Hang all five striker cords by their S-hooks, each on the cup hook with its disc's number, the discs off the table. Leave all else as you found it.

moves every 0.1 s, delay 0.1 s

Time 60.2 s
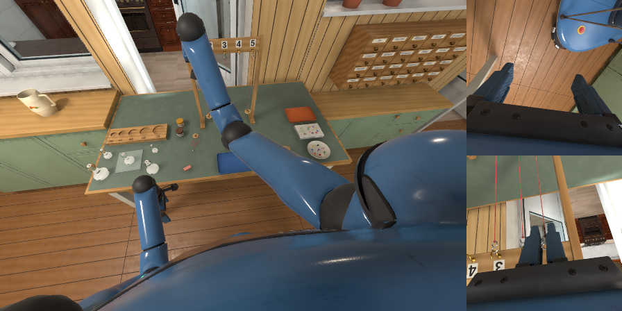C557 R466591423492574567401501488013e502600332 L419701301506598483535483408094e441652235

R497503511
R497502512
R497501509
R496500505
R496499501
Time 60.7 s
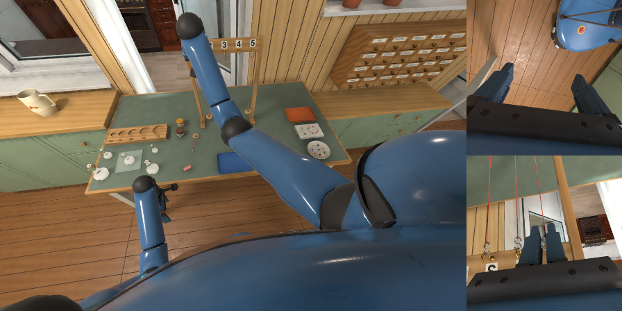C557 R464592428492574567401501488013e502596334 L419701301506598483535482408094e441652235

R496499499
R496500499
R497501500
R498501500
R498501500
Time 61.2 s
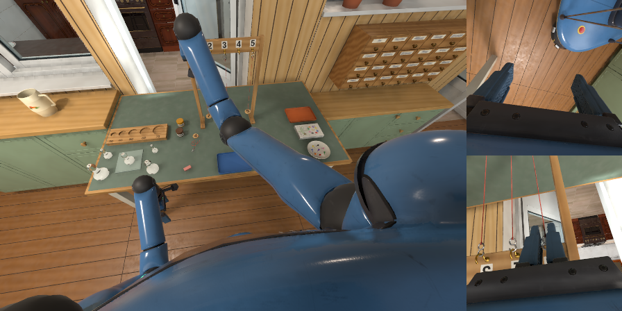C557 R462592428492574567401501488013e501596334 L419701301506598483535483408094e441652235

R498502499
R499502499
R500501500500500500521
R500500500
R500500500
